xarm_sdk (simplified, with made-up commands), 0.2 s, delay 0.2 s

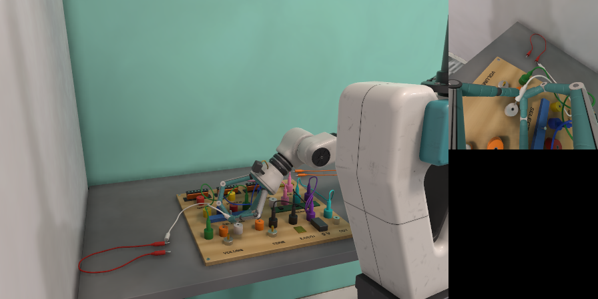R 484 76 40, 10 74 -67, 99 -13 0, 4, tips 0 -14 166, 5 3 166, -4 3 166. Base. Camera -262 416 516, 86 -40 -31, -43 -90 -1
arm.set_servo_cartesian([484.1, 75.7, 39.9, -179.7, -48.0, 82.3])
arm.set_gripper_position(18)
arm.move_thumb(0.0, -14.0, 165.7)
arm.move_index(4.5, 3.2, 166.5)
arm.move_middle(-3.9, 3.5, 166.3)
base.move(0.0, 0.0, 0.0)

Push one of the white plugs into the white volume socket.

arm.set_servo_cartesian([483.8, 68.6, 31.6, -179.7, -48.3, 82.3])
arm.set_gripper_position(26)
arm.move_thumb(0.0, 0.5, 158.3)
arm.move_index(-10.9, -8.5, 154.5)
arm.move_middle(9.1, -9.5, 156.3)
base.move(0.0, -0.1, 0.0)
